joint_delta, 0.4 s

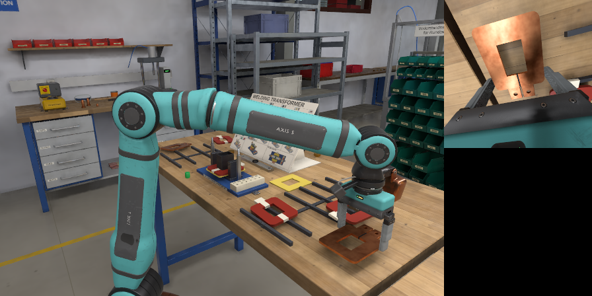R joints 62 4 98 0 77 -44, 361 -564 48, 0 0 -100, 30 95 0, 104. Base. Camera -354 -732 495, 72 62 -31, 64 -77 -3

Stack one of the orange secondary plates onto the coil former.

R488485492494523460490 B500500500
